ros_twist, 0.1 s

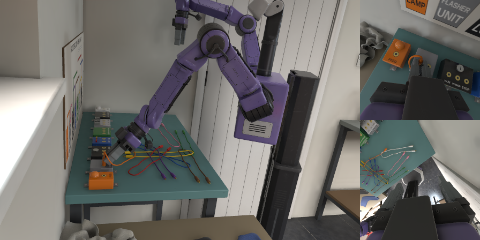R 476 -252 1254, 0 0 -100, 0 -100 0, 94. L 536 434 878, 55 44 -71, 62 -78 0, 10. Base. Camera 138 1305 1349, 17 -94 -31, -97 -22 11

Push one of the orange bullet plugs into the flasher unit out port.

right_twist: {linear: {x: 0.011, y: 0.015, z: -0.056}, angular: {x: 0.00, y: 0.05, z: 0.04}}
right_gripper: {position: 0.094}
left_twist: {linear: {x: -0.001, y: -0.003, z: 0.027}, angular: {x: 0.00, y: 0.00, z: 0.00}}
left_gripper: {position: 0.000}
cmd_vel: {linear: {x: 0.000, y: 0.000}, angular: {z: 0.00}}
